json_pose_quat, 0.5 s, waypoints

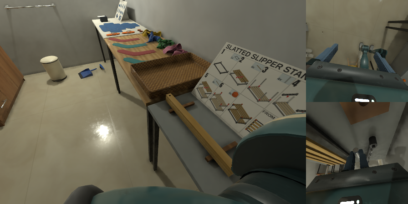R -85 -737 882, -54 19 -82, -16 -98 -12, 15. L 399 318 1007, 0 0 -100, 0 -100 0, 110. Base. Camera 105 -36 1271, 67 -32 -67, -43 -90 0
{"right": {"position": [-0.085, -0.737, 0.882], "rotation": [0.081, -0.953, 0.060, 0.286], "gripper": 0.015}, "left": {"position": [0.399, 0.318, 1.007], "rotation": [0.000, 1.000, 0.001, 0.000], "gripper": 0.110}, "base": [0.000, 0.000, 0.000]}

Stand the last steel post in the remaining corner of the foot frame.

{"right": {"position": [-0.051, -0.678, 0.897], "rotation": [0.191, -0.954, -0.091, 0.213], "gripper": 0.007}}
